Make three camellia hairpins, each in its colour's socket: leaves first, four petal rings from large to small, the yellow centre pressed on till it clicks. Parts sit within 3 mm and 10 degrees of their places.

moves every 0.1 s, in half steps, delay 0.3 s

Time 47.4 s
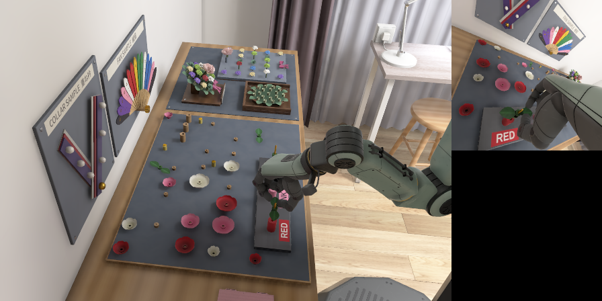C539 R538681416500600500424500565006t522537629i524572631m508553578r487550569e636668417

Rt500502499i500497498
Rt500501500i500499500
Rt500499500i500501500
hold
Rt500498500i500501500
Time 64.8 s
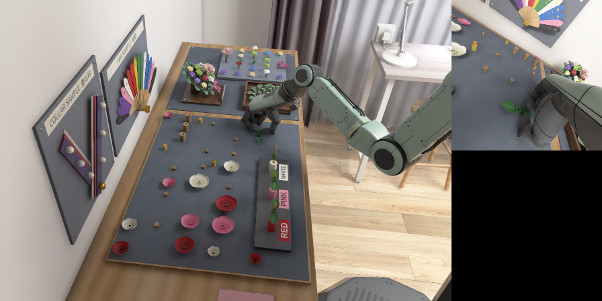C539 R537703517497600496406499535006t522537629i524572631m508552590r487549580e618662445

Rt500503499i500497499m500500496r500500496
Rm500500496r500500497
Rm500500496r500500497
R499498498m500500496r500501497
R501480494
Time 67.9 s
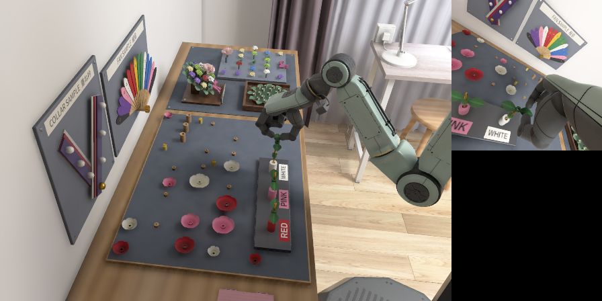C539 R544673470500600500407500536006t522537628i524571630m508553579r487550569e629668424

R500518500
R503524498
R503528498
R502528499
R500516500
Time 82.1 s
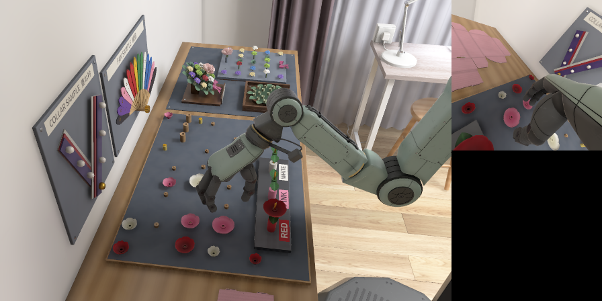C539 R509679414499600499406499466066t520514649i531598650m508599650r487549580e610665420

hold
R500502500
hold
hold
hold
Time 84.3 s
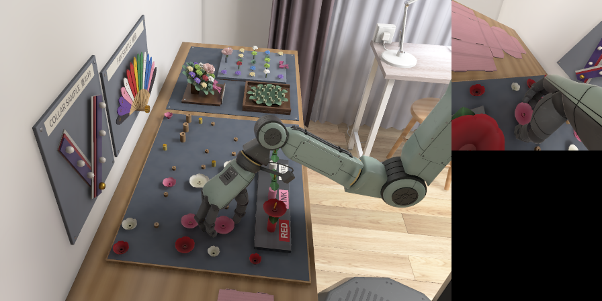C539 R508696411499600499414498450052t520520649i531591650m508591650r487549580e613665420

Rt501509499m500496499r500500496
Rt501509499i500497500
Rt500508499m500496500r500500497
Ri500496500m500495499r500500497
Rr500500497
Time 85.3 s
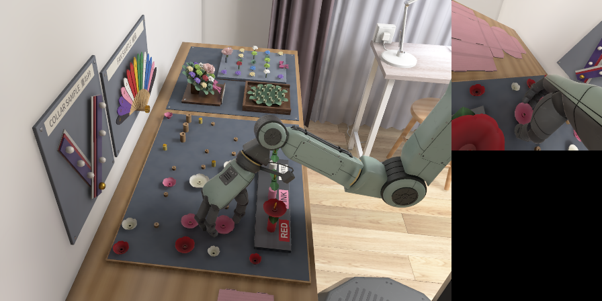C539 R508696411499600499414498450050t520521649i531589650m508590650r487549572e613665420

R541428537500516500500
R552434548499518498500r500501498
R559442553499518498500
R563450555500518497500
R564456557500518497500
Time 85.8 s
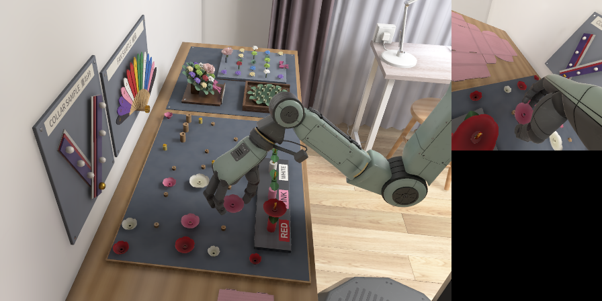C539 R514680417498600499409498460050t520521649i531589650m508590650r487551568e614666421

R562462553502516499500
R555468548502514499500
R543474540500512497500
R532482528500508497500
R519490518500504497500
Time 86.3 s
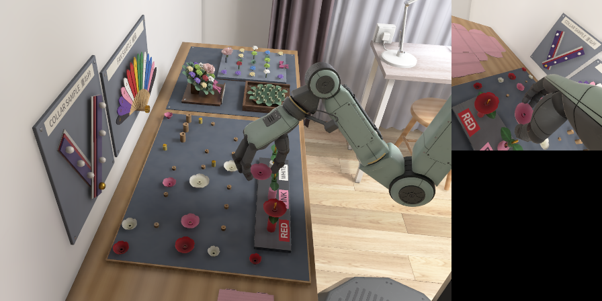C539 R531667432497600499403497475050t520521649i531589650m508590650r487551567e621667423

R510494510
R504498505502502499500
R500500500
hold
hold
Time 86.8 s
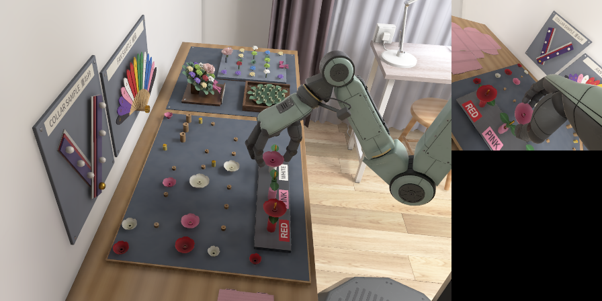C539 R538663438498600499402498481050t520521649i531589650m508590650r487551567e623667424

hold
R512510496
R521520491
R518528494
R506530498
R498524501
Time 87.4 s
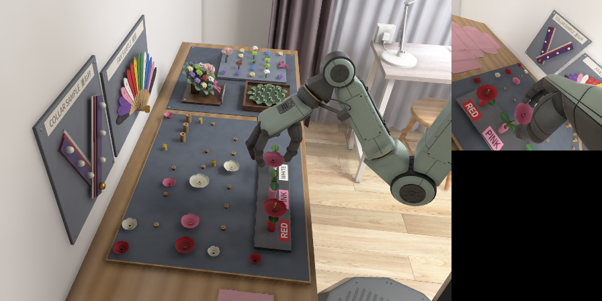C539 R539664437498600500402498481050t520521649i531589650m508590650r487551567e624667423

R496516501
R496512501
R497510502
R500516500
R502522499
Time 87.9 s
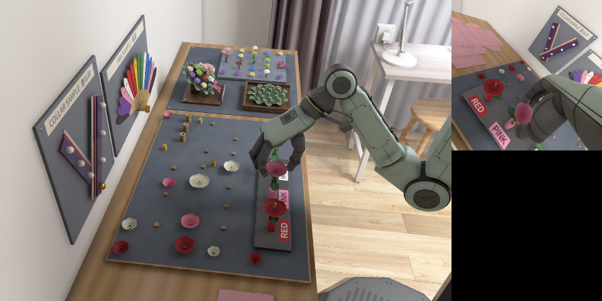C539 R540670437498600500402498481050t520521649i531589650m508590650r487551567e631668420

R502524499
R503520500
R500512500
R500504500
hold
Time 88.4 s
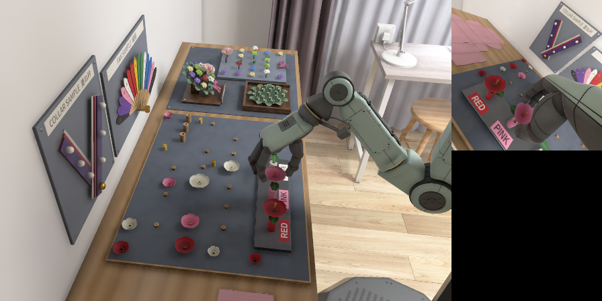C539 R540675437498600500402498481050t520521649i531589650m508590650r487551567e634668419

hold
Rt500504500i499498500m500498500
Rt501500500i500499500m500499500
Rt500499500i500501500m500501500
hold
Rt500499500i500502500m500502500
hold
Rt500495500i500505500m500505500r500500501
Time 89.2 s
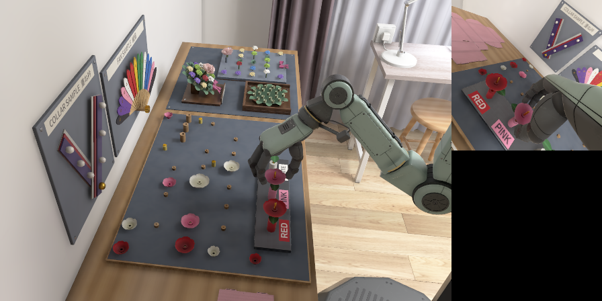C539 R540677437498600500402498481052t520519649i531590650m508591650r487551567e635668418

Rt500494500i500507500m500506500r500498506
Rt499496500r500497509
Rr500497508
Rr500499506
Rr500500504
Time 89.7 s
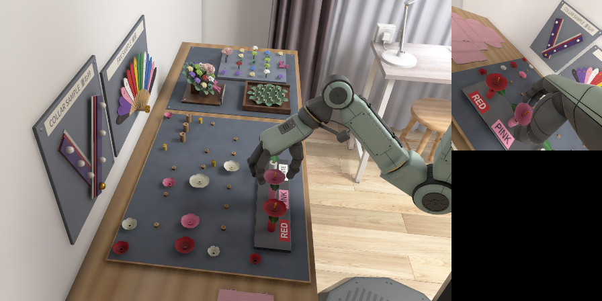C539 R540677437498600500402498481062t520515649i531595650m508596650r487551569e635668418

R500490500
R500470500
R484458505500506500500r500500501
R457456516500512500500
R434476523499514498500
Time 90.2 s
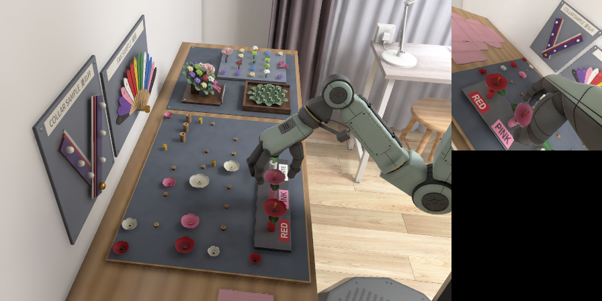C539 R540677437498600500402498481066t519513649i531598650m508598650r487548579e635668418

R421506526499516498500
R417528526500516500500
R417538526501516502500
R420544527500516503500
R421546528500516503500
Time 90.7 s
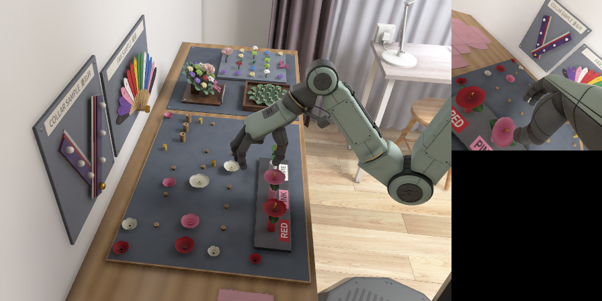C539 R527669441499600500400499492066t519513649i531598650m508598650r487548580e620667424

R422546527502516503500
R427542524502516503500
R438536521501514502500
R449530516501510502500
R466522511501508502500
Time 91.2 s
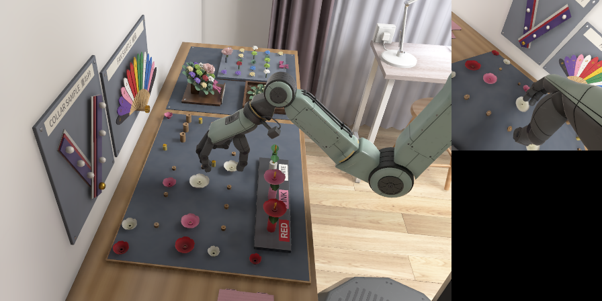C539 R505681449499600500400499507066t519513649i531598650m508598650r487548580e608663427

R481514507
R490508503500502503500
hold
R500500500501500502500
R500500500
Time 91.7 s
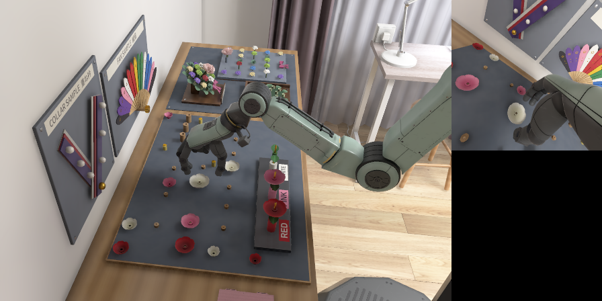C539 R493688453499600500401500516066t519513649i531598650m508598650r487548580e601661429

hold
hold
R496504495500512500500
R493508491500522500500
R491520489500518500500
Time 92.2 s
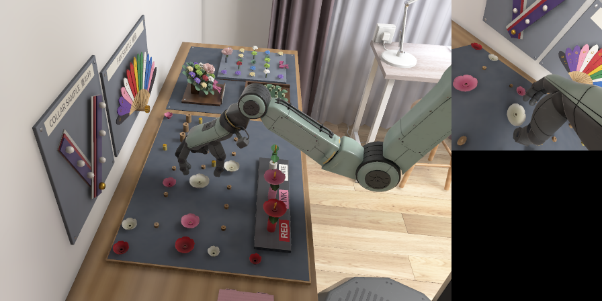C539 R492688453498600500401498516066t519513649i531598650m508598650r487548580e601661429

R493530491500512500500
R496532495
R502524499
R502512499
hold
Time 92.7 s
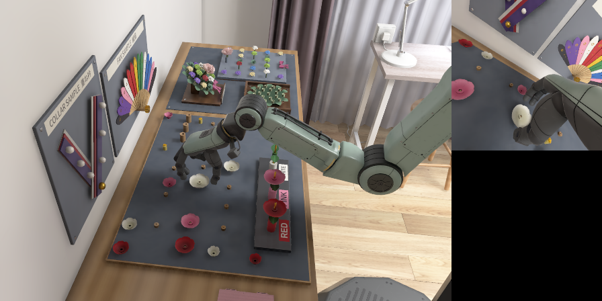C539 R490694451499600500405499530066t519513649i531598650m508598650r487548580e601661426

R500500500
hold
Rt500502500i500498500m500498500
Rt500505500i500495500m500495500
Rt500509500i500492500m500491500
Rt500511500i500490500m500490500
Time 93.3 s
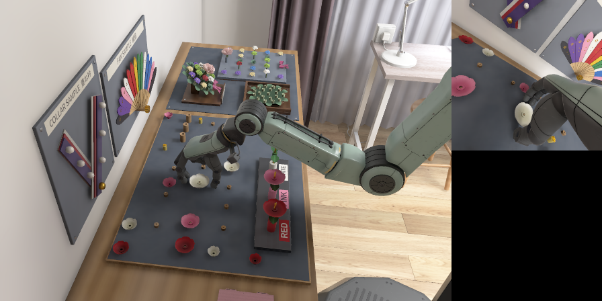C539 R490696451499600500405499530066t519513649i531598650m508598650r487548580e602662426

Rt500509500i500494500m500495500
Rt500500499i500499500m500499500
Rt501504499i499498499m500498499r500500498
Rt501507499i499497499m500496498r500500496
hold
